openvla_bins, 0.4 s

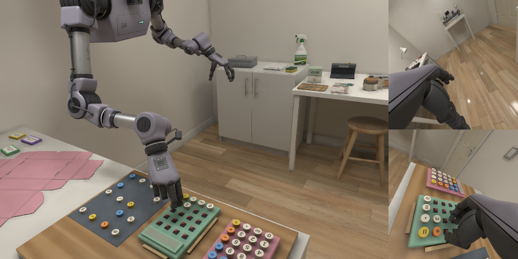R -60 199 793, 8 91 42, 38 36 -85, 27, tips 15 27 124, 22 68 126, 5 69 125, -12 41 61, -27 39 55. L 142 -271 1476, 8 90 42, -91 -10 39, 96, tips 15 12 123, 26 -105 124, 5 -106 125, -16 -106 122, -40 -102 103. Base. Camera 588, -8 -90 -42

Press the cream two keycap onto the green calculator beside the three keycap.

91 135 125 124 76 104 73 128 128 128 128 128 128 128 127 129 128 127 130 128 128 129 128 128 128 128 128 128 255 128 128 128 128 128 128 128 128 128 128 128 128 128 128 128 128 128 128
